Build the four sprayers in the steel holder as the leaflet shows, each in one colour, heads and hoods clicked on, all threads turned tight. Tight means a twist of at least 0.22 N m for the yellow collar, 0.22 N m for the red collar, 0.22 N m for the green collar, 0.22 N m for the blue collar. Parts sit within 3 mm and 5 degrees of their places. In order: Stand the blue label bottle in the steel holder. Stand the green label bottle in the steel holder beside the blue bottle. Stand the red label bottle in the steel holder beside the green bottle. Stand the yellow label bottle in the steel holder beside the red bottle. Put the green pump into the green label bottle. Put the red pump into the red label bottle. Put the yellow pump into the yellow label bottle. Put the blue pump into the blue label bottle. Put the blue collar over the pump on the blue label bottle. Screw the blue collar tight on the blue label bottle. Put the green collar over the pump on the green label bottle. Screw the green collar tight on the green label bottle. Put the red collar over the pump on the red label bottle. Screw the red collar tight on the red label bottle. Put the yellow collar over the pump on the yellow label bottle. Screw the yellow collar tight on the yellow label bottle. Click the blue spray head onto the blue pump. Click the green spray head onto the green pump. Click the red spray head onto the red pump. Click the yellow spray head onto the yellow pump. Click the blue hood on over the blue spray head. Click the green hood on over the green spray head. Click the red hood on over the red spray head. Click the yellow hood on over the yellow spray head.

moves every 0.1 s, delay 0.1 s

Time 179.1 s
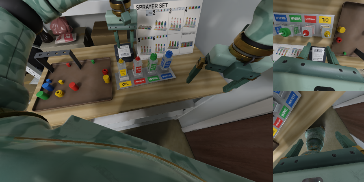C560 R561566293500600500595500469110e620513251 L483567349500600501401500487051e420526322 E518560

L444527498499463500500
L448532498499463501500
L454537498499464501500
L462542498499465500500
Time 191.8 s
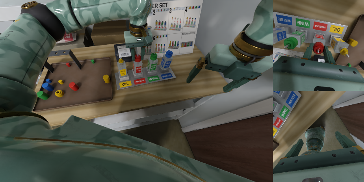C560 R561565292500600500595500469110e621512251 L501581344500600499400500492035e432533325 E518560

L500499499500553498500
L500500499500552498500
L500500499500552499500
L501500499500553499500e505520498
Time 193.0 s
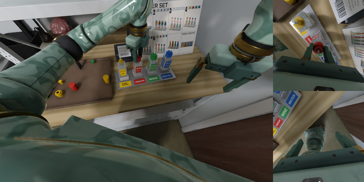C560 R561565293500600500595500469110e620512251 L501581344500600500558500581035e437553323 E518560

hold
hold
L500499500499477500511e499496501
L500499499499454500500
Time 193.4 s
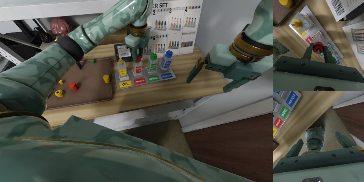C560 R561565293500600500595500469110e620512251 L501581344500600500562500579035e437553323 E518560

L500499499500448501500
L500499500500448501500
L500499500500447500500
L499499499500447500500e494488501
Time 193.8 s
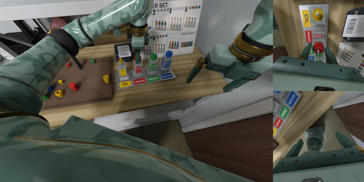C560 R561565293500600500595500469110e620512251 L501581344499600500491500600046e435547324 E518560

L499499499499448500500
L500500500499448501500
L500500500500447501500
L500499499500447501500
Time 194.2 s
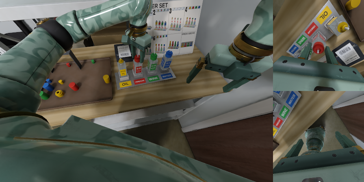C560 R561565293500600500595500469110e621512252 L501582344500600499421500562046e433541325 E518560

L500499499500448501500
L500499500500448500500
L500499500500447500500
L500499499499447501500
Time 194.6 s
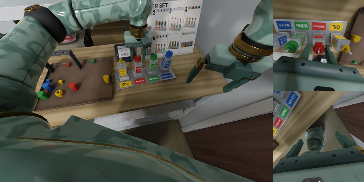C560 R561565293500600500595500469110e620512252 L501582345500600500401500485046e432533325 E518560

L499499499499448501500
L500499499500448501500
L500499499500448500500
L500499500500449500500
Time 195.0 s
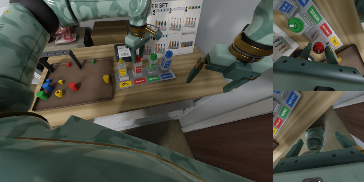C560 R561565293500600500595500469110e620512251 L501581344500600500443500418046e432526324 E518560

L499500500500458501500
L500500499500475501481
L500499499500508500500
L500499499500538499500
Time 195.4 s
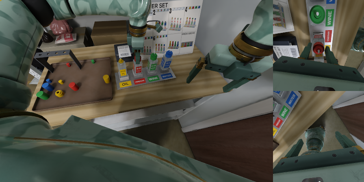C560 R561565293500600500595500469110e620512252 L501582344500600500501500400038e432521324 E518560

L500500500500551499500
L500500500500553499500
L500499499500553499500
L500499499500553499490
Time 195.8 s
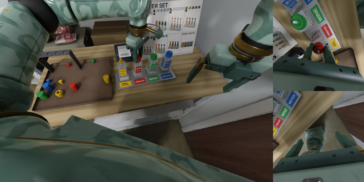C560 R561565293500600500595500469110e621512251 L501582344500600500437500422035e431527325 E518560

L500500499500553499500
L500500499500552499500
L501500499500552499500
L501500499500553498500
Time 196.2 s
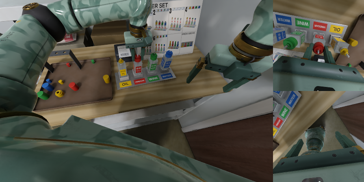C560 R561565293500600500595500469110e620512251 L501582344499600500400499492035e432534325 E518560

L500500499500553498500
L500499499500552498500
L501499499500553499500
L501500499500553499500
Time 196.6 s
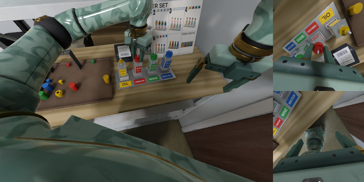C560 R561565293500600500595500469110e621512251 L500582344499600500426499567035e433541325 E518560

L501500499499552499500
L500500499499552499500
L500500499499553498500e506521497
L500500498499551499500
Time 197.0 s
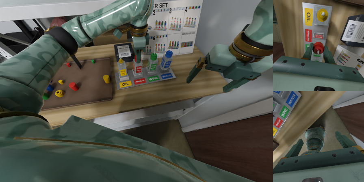C560 R561565293500600500595500469110e620512251 L501582345499600500498500600035e435547324 E518560

L500500498500541499500
L500500499500530499500
L500499499499516500500
hold
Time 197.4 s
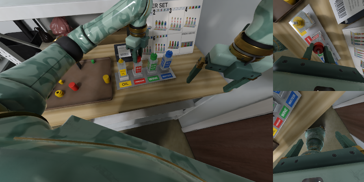C560 R561565292500600500595500469110e620512251 L500582345500600501558499581035e437554323 E518560

hold
hold
L500500498499478500511
L500500498499455500500
